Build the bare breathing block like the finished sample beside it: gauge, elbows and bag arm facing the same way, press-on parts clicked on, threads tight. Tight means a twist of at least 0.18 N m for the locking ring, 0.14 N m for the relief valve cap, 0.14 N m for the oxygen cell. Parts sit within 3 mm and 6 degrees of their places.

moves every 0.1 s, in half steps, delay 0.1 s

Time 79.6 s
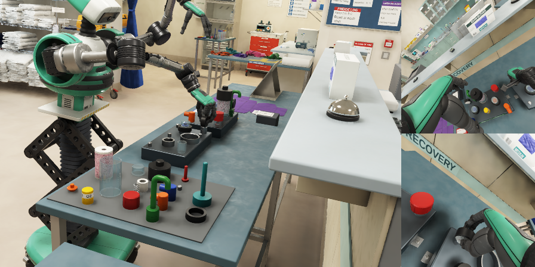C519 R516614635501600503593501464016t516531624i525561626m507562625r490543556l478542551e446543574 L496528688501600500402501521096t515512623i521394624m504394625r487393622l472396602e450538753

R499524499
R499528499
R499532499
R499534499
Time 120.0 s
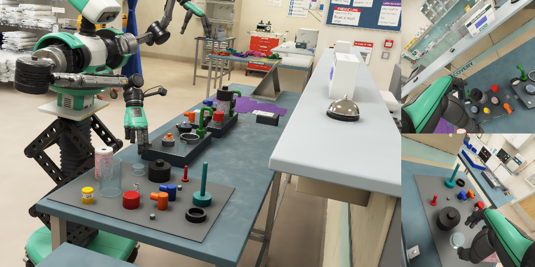C519 R459620547502600502522501403053t515513624i524581625m506581625r490540566l479539560e386557521 L496528688501600500402501521096t515512623i521394624m504394625r487393622l472396602e449537753

R497534497497508503500
R500516500
R500506500
hold
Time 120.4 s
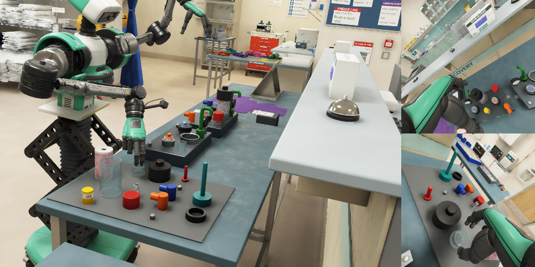C519 R459626547500600500517500402053t515513624i524581625m506581625r490540566l479539560e388559522 L497528688501600500402501521096t515512623i521394624m504394625r487393622l472396602e449537753

hold
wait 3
R500518500
R500536500t500503500i500497500m500497500e511502502
R499540501t500505500i500495500m500495500
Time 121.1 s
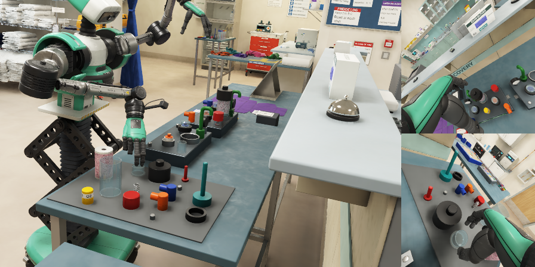C519 R459629547500600500518500402053t515513624i524581625m506581625r490540566l479539560e389559522 L496528688501600500402501521096t515512623i521394624m504394625r487393622l472396602e449537753

R500528500
R499516499t499504500i500495500m500495500
Rt499504500i500495500m500495500
Ri500495500m500495500
